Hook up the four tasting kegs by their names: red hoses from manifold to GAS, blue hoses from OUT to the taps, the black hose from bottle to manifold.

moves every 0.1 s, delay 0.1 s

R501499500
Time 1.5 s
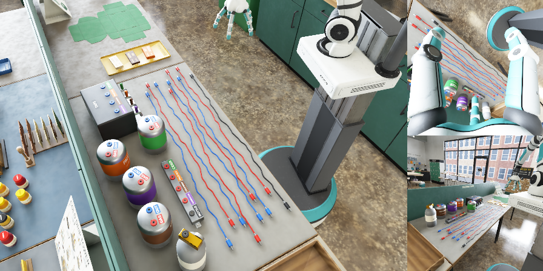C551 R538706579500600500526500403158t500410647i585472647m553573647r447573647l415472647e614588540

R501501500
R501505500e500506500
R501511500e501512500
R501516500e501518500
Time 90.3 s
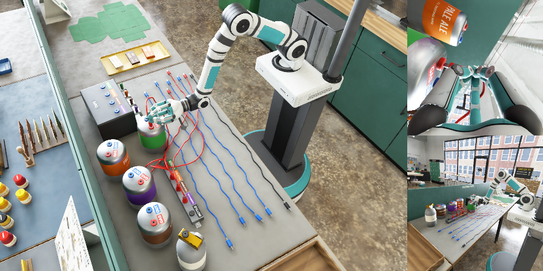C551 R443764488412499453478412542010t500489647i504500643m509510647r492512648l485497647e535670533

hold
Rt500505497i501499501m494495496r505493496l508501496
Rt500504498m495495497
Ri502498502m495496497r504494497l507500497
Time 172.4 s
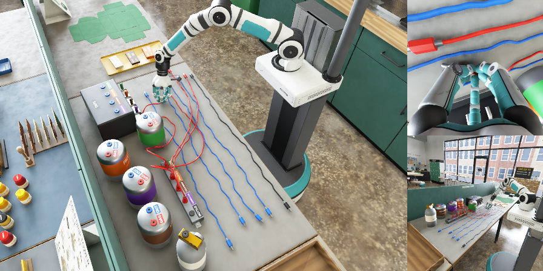C551 R442816570491594466447467422012t500487647i513496647m509512647r491511647l480495647e522687578

Rt500512493i483505489m489486489r511486489l524506490
Rt500509495i487504492m492490492r509489492l519505493
Rt500507496r507492494
Rt500505497i491502495m494492494r505493495l511503494
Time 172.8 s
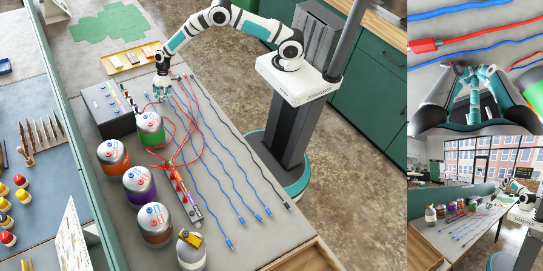C551 R442816570491594466447467422005t500490646i509498645m507509646r494507645l489496646e522687578

Rt500499501i501499501m500500501r500501501l501500500
Rt500502499i496501498m497496497r503497498l505501497
Rt500504498i493502496m495494496r505494496l508502496
Rt500503499i496501498m497496498r502497498l504502498
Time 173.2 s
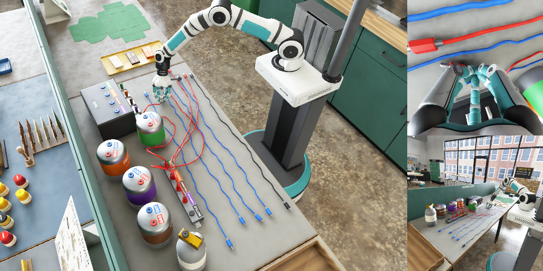C551 R442816570491594466447467422006t500489646i510497646m507510646r495508646l489496646e522687578

Rm497496498l504502498
Rt500503499i495501498r502497499l504502498
Rt500499500i501499500m499499500r499501501l500500501
hold
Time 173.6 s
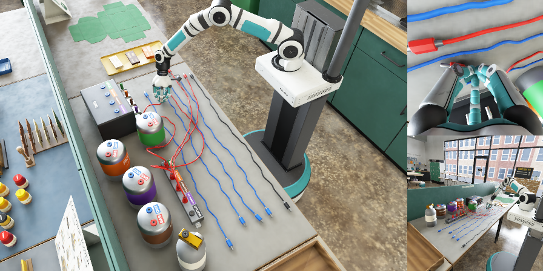C551 R442816570491594466447467422006t500490647i510497646m507510647r495508646l489496646e522687578

Rl501500500
R501496500t500501500
R501491500i499500500
R502483499
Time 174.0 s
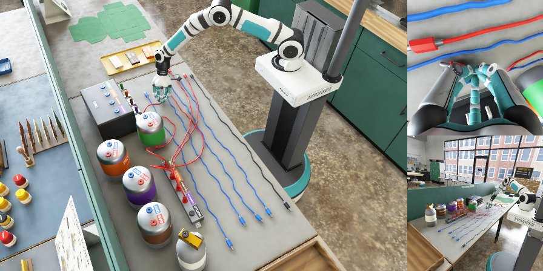C551 R442815570491594466447467422008t500488647i511496646m508511647r493509647l488496647e522687578

R502474497
R502468495503504501500
R503467492509510503500
R504464488512514507500
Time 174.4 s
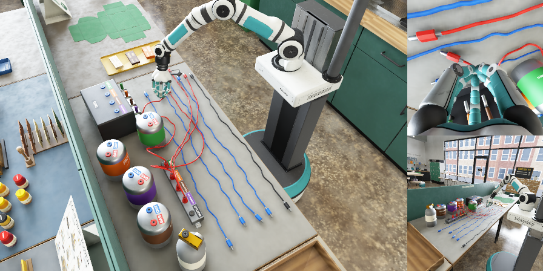C551 R443804569488595470444469424008t500488647i511497647m508511647r493509647l488496647e525679576

R506460483512517511500
R507460480509517513500
R507464479505515514500
R507469480503513514500
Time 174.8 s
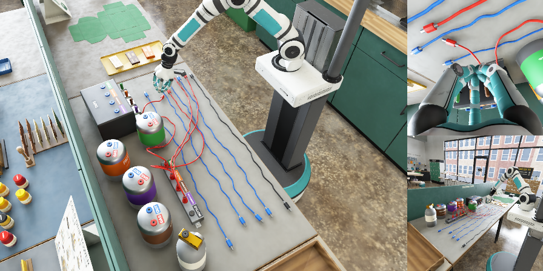C551 R444787562467594490431469434008t500488647i511497647m508511647r493509647l488496647e537660566

R506475482500510513500
R505481484498507510500
R505485486497506509500
R504485487496505509500
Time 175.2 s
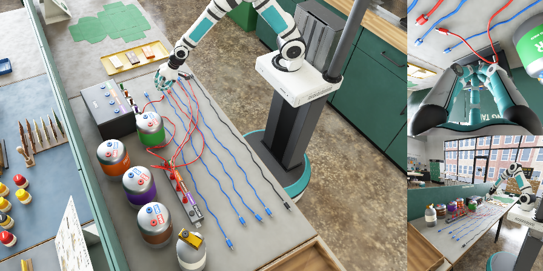C551 R446777554450586496429456445008t500488647i511497647m508511647r493509647l488496647e548650560

R505483484495505510500
R507478475491507514500
R509474467486508518500
R509473462483506518500
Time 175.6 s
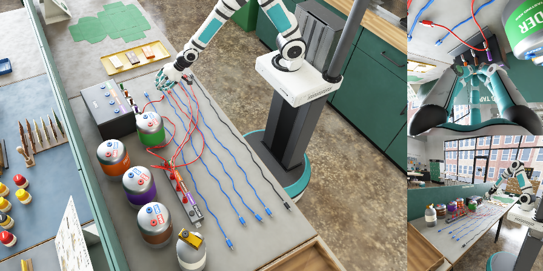C551 R448768545433574493435437457008t500488647i511497647m508511647r493509647l488496647e555645557

R508475460481505517500
R506478460480503517500
R505481460479502516500
R504483460478501514500
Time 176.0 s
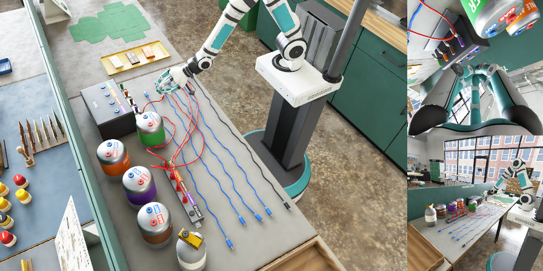C551 R450757526416550480452414484008t500488647i511497647m508511647r493509647l488496647e560642553

R502485460477499513500
R498490460477498512500
R494494460477498512500
R489500463477497511500
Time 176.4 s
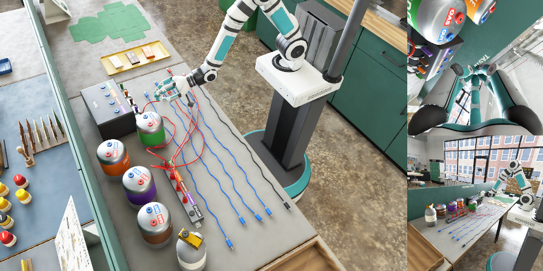C551 R450751508409524467469406515008t500488647i511497647m508511647r493509647l488496647e556646547

R485506468479497510500
R484510477484498507500
R486510486489498505500
R490507494
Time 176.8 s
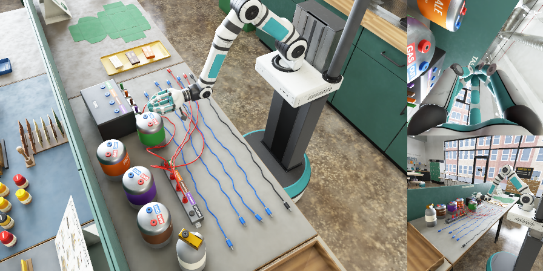C551 R443754494408503460480411540008t500488647i511497647m508511647r493509647l488496647e543659538

R494505498
R497502500
hold
hold
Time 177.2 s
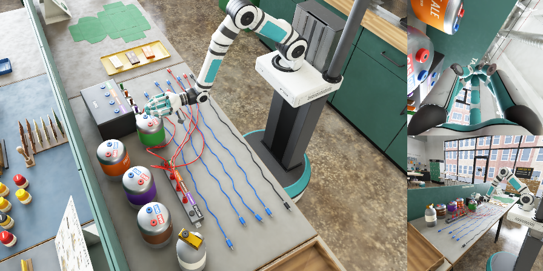C551 R440756493409500459481411542008t500488647i511497647m508511647r493509647l488496647e539664536

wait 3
R500498502499500500500
hold
hold
R508496505503500499500m499499499l501501499
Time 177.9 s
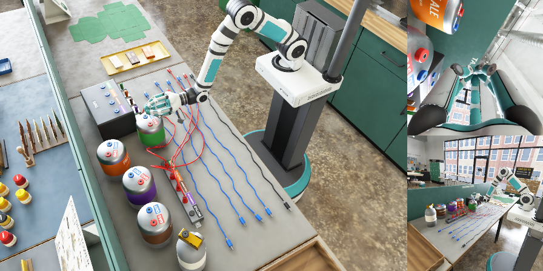C551 R440755493409500459481412543008t500488647i511497647m508511647r493509647l488496647e539664536

R516492511506501498500t500497499i503499500m501502499r498503500l498500499
R520490517512501495500t500493499i506498500m503504499r496506500l494498499
R521490522518501492500t500490500i509497500m505507500r494508500l491497500
R520492528521501491500t500489500i511496500m507509500r493510500l489496500
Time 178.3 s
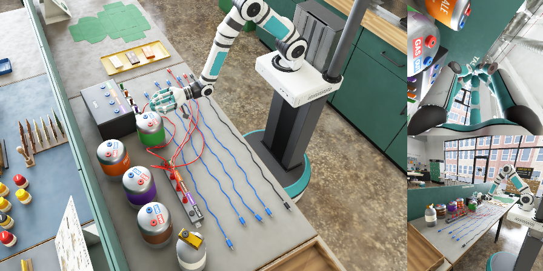C551 R447753498409511461476408530015t500484646i514496647m509512646r491512647l485495646e545657539

R517495533523501491500t500489500i512496500m507510500r492510500l488496500
R512499537523501490500t500489500i512496500m508510500r492510500l488496500
R508502540523501489500t500488500i512496500m508510500r492510500l488496500
R504505541523499488500t500488500i512496500m508510500r493510500l488496500
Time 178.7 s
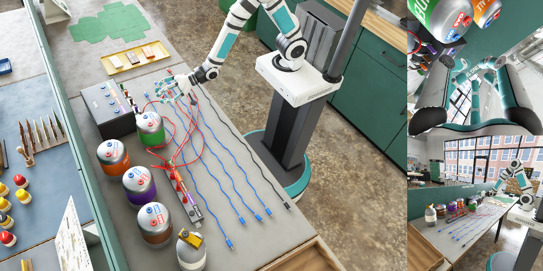C551 R454752513412536470463407498042t500470647i527491646m517523646r483523646l472491646e558644548

R500508541522498487500t500488500i512496500m507510500r493510500l488496500
R496510542521498486500t500490500i511497500m506509500r494509500l490497500
R494512540520497485500
R494512536517496486500i504499500
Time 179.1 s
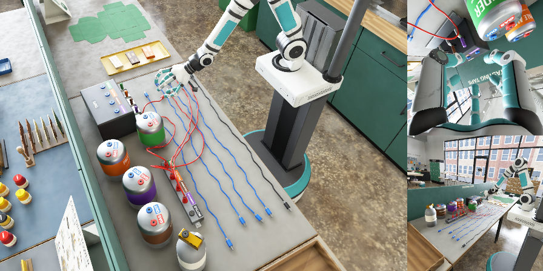C551 R453757532422561483446422467069t500457647i540487646m525534647r475534646l460487646e564640554

R494511531514496488500
R493512530513495487500
R490516533513493485500
R488519537513491482500
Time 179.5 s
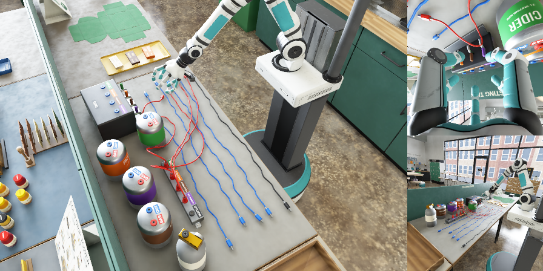C551 R450764546438578493436444447074t500455647i543487647m526536647r474536646l458486646e561641557

R487522538512489480500
R486524536511488480500
R487527532509487481500
R487530528506486481500
